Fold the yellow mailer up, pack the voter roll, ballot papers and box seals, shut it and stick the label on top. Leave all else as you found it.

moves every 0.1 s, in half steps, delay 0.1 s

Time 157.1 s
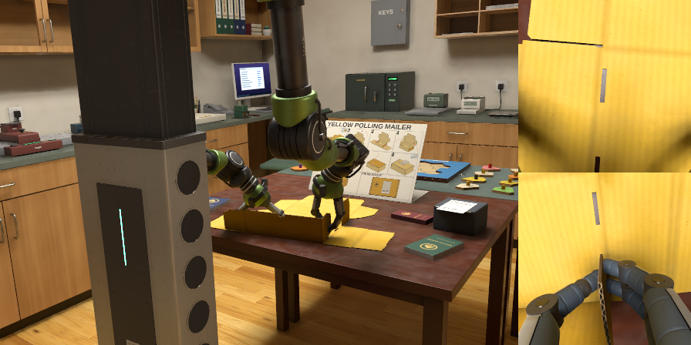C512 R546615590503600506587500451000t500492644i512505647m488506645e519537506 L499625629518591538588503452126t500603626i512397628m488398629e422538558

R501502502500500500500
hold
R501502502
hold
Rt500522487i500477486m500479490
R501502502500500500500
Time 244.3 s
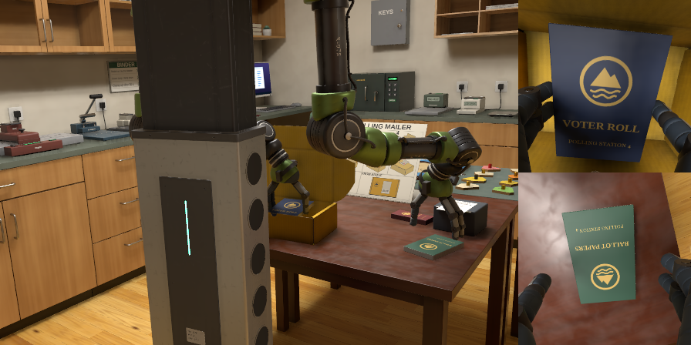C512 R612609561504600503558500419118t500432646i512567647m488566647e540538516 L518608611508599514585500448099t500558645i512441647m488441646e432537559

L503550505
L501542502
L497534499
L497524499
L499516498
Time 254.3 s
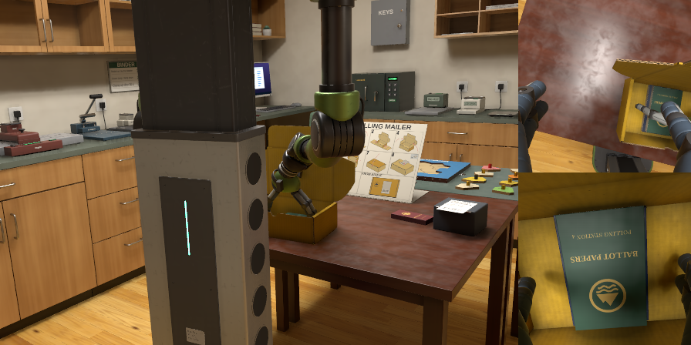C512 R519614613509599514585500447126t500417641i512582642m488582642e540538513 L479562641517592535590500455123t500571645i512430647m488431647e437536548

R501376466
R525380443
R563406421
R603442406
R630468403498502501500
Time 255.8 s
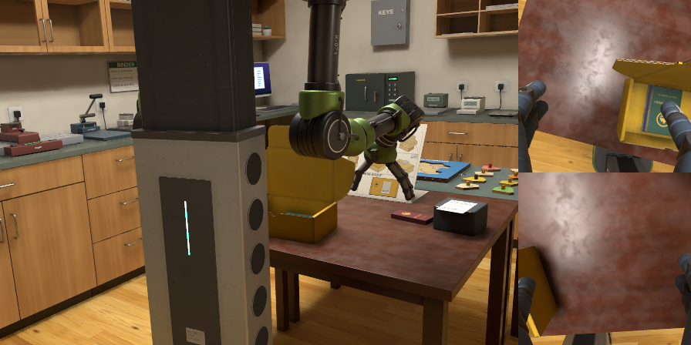C512 R585590585506599510579501439126t500417641i512582642m488582642e530537507 L479562641517592535590500455123t500571645i512430647m488431647e437536548

R607498632495510503500
R597498644496510502500
R588512644496510502500
R584534639496510502500
R571568619496510502500
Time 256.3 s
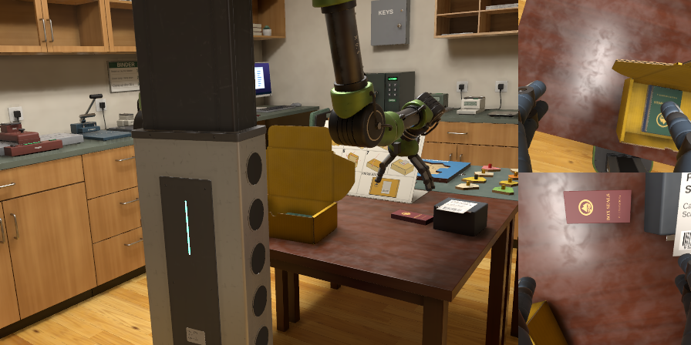C512 R604590608505600506575500434126t500417641i512582642m488582642e554535531 L480562641517592535590500455123t500571645i512430647m488431647e437536548

R555604591498510501500
R534610559498508501500
R517580529500506500500
R507542510
hold
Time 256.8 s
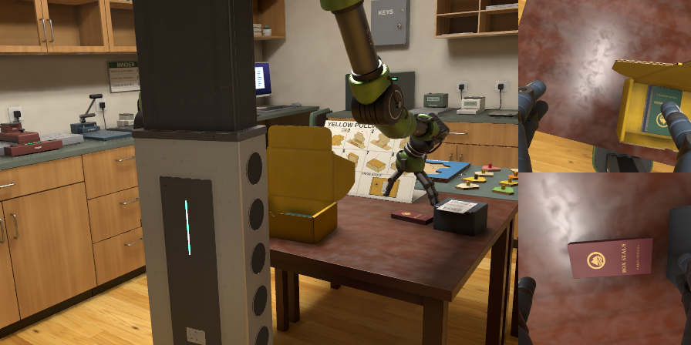C512 R615608626503600503571500430126t500417641i512582642m488582642e570526550 L480562641517592535590500455123t500571645i512430647m488431647e437536548

hold
hold
hold
R504528494t500504503i500494504m500495503
R508554489
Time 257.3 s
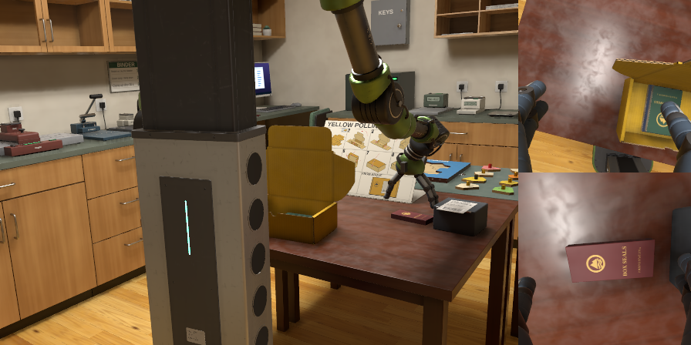C512 R615609626504600504571500429126t500417641i512582642m488582642e571525551 L480562641517592535590500455123t500571645i512430647m488431647e437536548

R510566488t500505503i500493504
R508558489t500507503i500491502m500496503
R504542491t500507502i500492501m500496502
R502526495m500495502
R498514496t500506500i500496500m500493501
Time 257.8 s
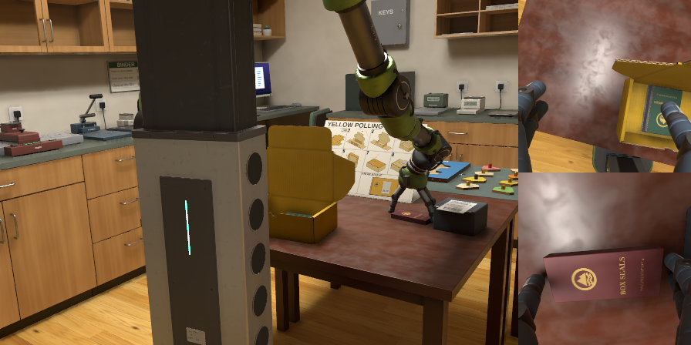C512 R617620625504600504571500429126t500426645i512570647m488575646e576521555 L480562641517592535590500455123t500571645i512430647m488431647e437536548

Rt500505500i500496500
Rt500505500i500495500m500495500
Rt500506500i500495500m500494500
Rt500501500i500499500m500493500
Ri500500501m500492501
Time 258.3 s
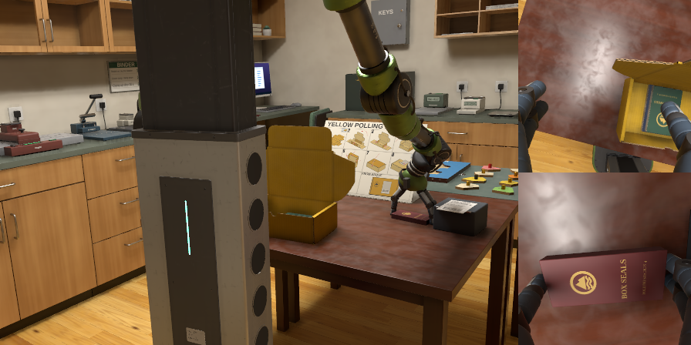C512 R617621624504600503571500429120t500432645i512567646m488571645e577520556 L480562641517592535590500455123t500571645i512430647m488431647e437536548

Rm500491502
Rm500491502
hold
R497500499i500499500m500492501
Rt500503501m500496501
Rt500510502i500495501m500492502
Rt500517503i500489502m500486503
Rt500521503i500485503m500482503
R498494496t500518503
R498486496t500519503i500483503m500480503
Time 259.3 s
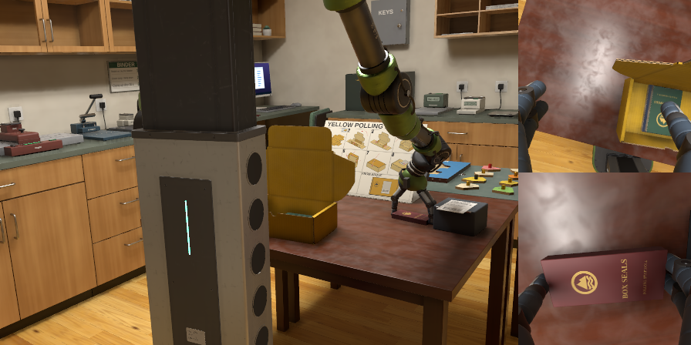C512 R617621625504600503571500429114t500435645i512566647m488566645e577520557 L480562641517592535590500455123t500571645i512430647m488431647e437536548

R499466498m500480503
R497450499
R497454499
hold
R499486498
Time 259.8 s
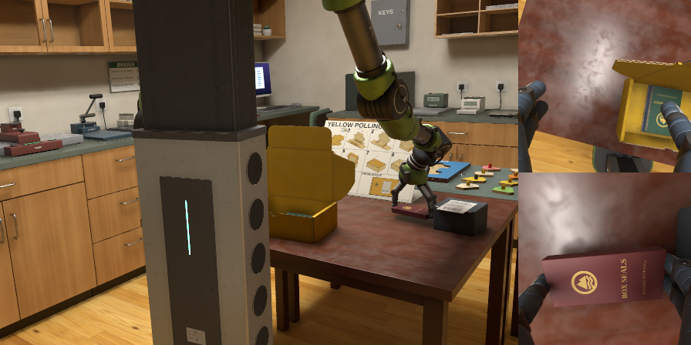C512 R617616625504600504571500429113t500435645i512565647m488565646e574523553 L480562641517592535590500455123t500571645i512430647m488431647e437536548

hold
hold
hold
hold
hold
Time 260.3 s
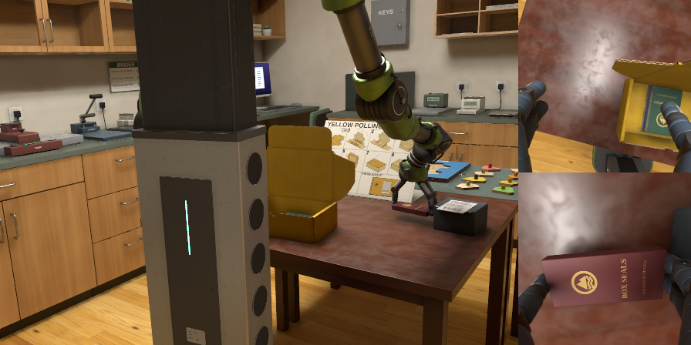C512 R617614625504600504571500429113t500435645i512565647m488565646e573524552 L480562641517592535590500455123t500571645i512430647m488431647e437536548

R496496497
hold
hold
hold
R491456487502498499500
R482414473502496499500
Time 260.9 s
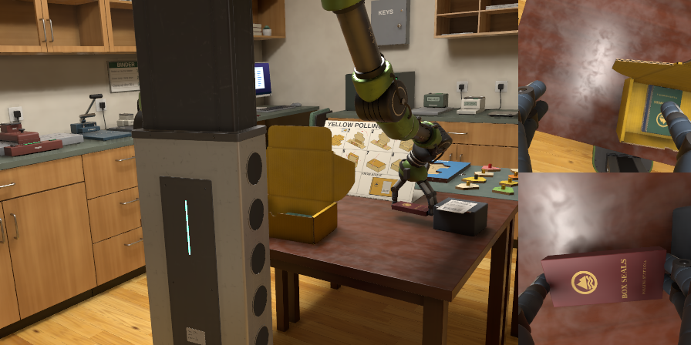C512 R617614624504600504571500429113t500435645i512565647m488565646e573524552 L480562641517592535590500455123t500571645i512430647m488431647e437536548

R465392448504494498500
R449398425504492498500
R435426403503492496500
R426454389503490496500
R419476379501492497500
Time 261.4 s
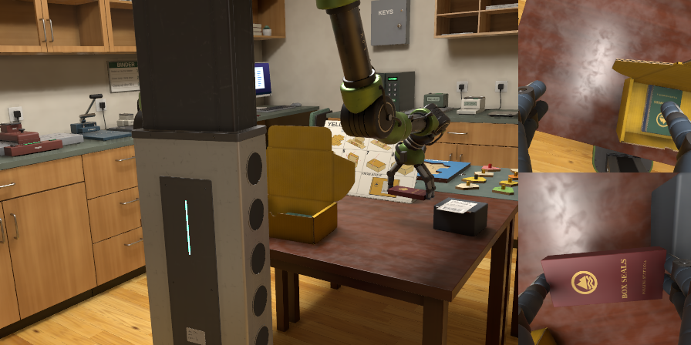C512 R610598615505600506574501432113t500435645i512565647m488565646e561533538 L480562641517592535590500455123t500571645i512430647m488431647e437536548

R417490376502492499500
R414496378502492499500
R411498381504492498500
R397498397504490498500
R384498417503490496500
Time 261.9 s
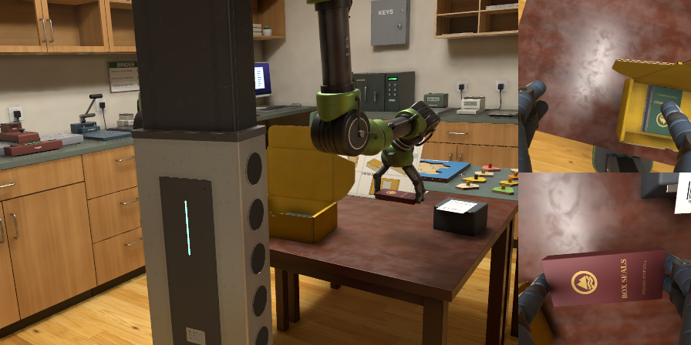C512 R596595594506599508577500436113t500435645i512565647m488565646e541538517 L480562641517592535590500455123t500571645i512430647m488431647e437536548

R371498453501492497500
R363500486501492497500
R359500513504492498500
R357500527504492498500
R359498535504492500500
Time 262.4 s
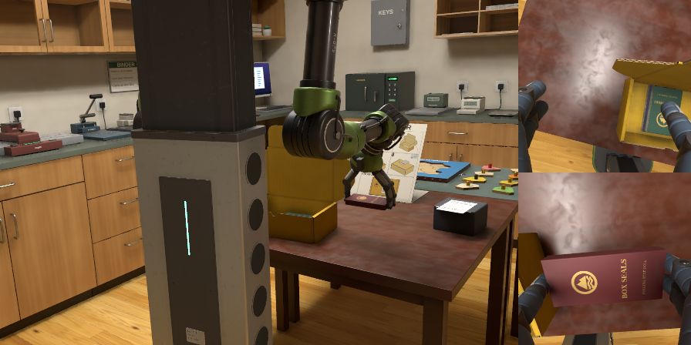C512 R570595583508599510581499441113t500435645i512565647m488565646e526535499 L479562641517592535590500455123t500571645i512430647m488431647e437536548

R360498541504492500500
R361500548504492500500
R362502556504492500500
R368502567
R371506574
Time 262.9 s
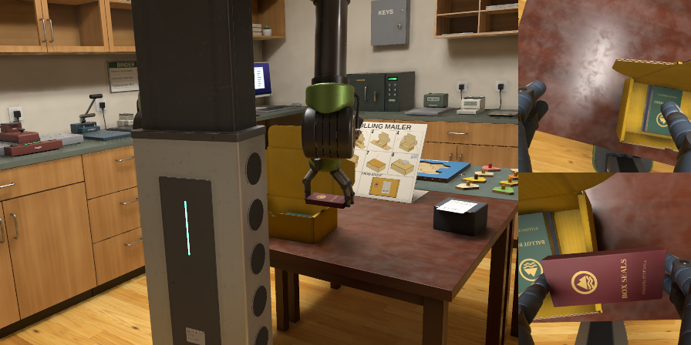C512 R545595590509599512584499445113t500435645i512565647m488565646e534534490 L479562641517592535590500455123t500571645i512430647m488431647e437536548

R378514582
R388532585
R421564575
R456590560
R483590538
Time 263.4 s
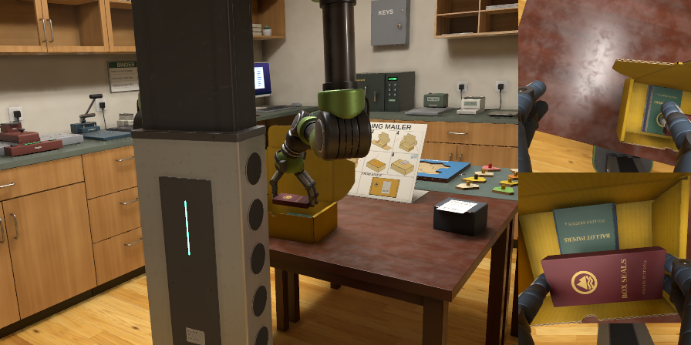C512 R520600606509599513585499447113t500435645i512565647m488565646e541537504 L479562641517592535590500455123t500571645i512430647m488431647e437536548

R496570518
R498544505
R500524500
R499512498
hold
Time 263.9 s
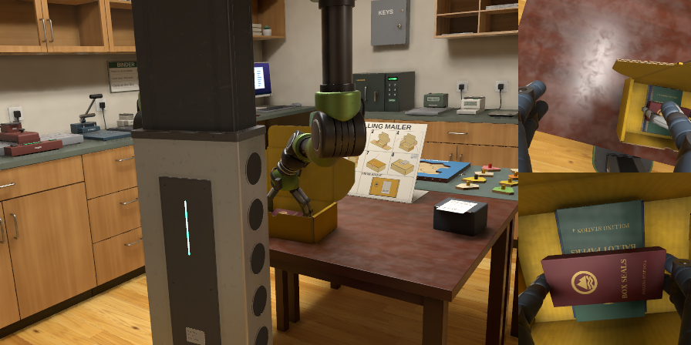C512 R518613611509599514585500447113t500435645i512565647m488565646e540537511 L480562641517592535590500455123t500571645i512430647m488431647e437536548

hold
hold
Rt500509502i500492502m500491502
Rt500499500i500500501m500500501
Rt500499500i500502500m500502500
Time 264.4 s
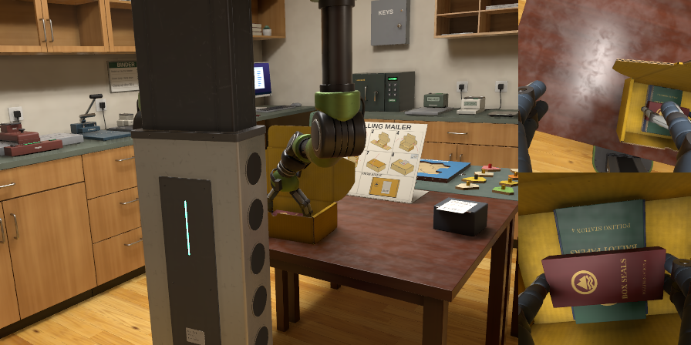C512 R518613611509599514585500447113t500435645i512565647m488565646e540537511 L479562641517592535590500455123t500571645i512430647m488431647e437536548

Rt500498500i500502500m500502500
Rt500497500i500503500m500503500
Rt500492500i500507499m500508500
Rt500489499i500510497m500510499
Rt500492499i500506498m500506499
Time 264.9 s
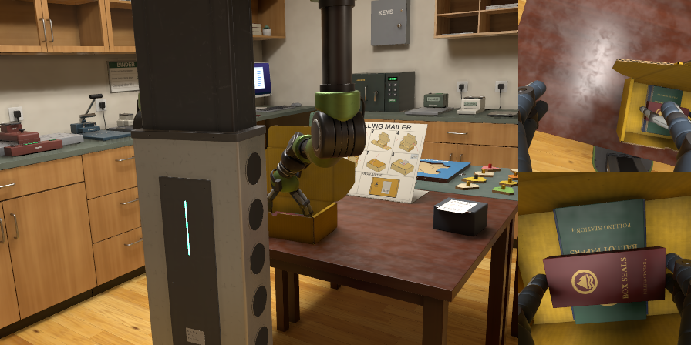C512 R518614611509599514585500447125t500429645i512571647m488571646e540537511 L479562641517592535590500455123t500571645i512430647m488431647e437536548

Rt500497499
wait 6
R502500499
hold
hold
hold
R499482498t500504502i500497502m500496502
R499462498t500512502i500489502m500489502
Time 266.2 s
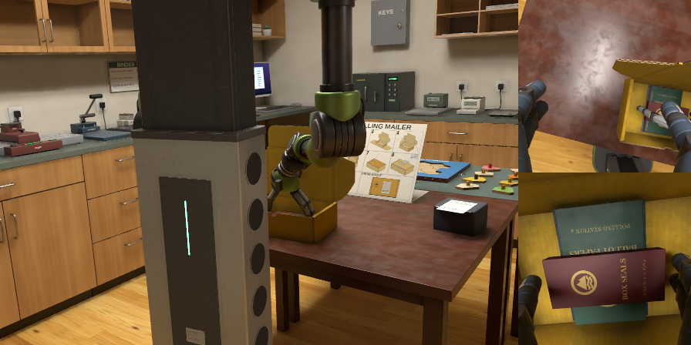C512 R518614611508599514585500447126t500422644i512577645m488577645e540537511 L479562641517592535590500455123t500571645i512430647m488431647e437536548

R497436495i500488501
R496418488502498499500t500512500i500488500m500488500
R503414474507496496500t500510500i500489500m500489500
R512420461515492490500t500511500i500488500m500489500
R529436468522486487500t500511500i500488500m500488500
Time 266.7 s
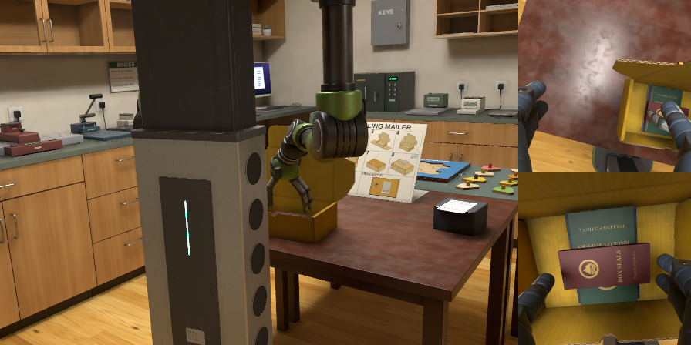C512 R518602610509598515585500448107t500438646i512562647m488562647e541537508 L479562641517592535590500455123t500571645i512430647m488431647e437536548

R544454485528484484500t500510500i500488500m500488500
R539472498522486487500t500510500i500488500m500488500
Rt500511500i500488500m500488500
Rt500511500i500488500m500488500
Rt500511500i500488500m500488500
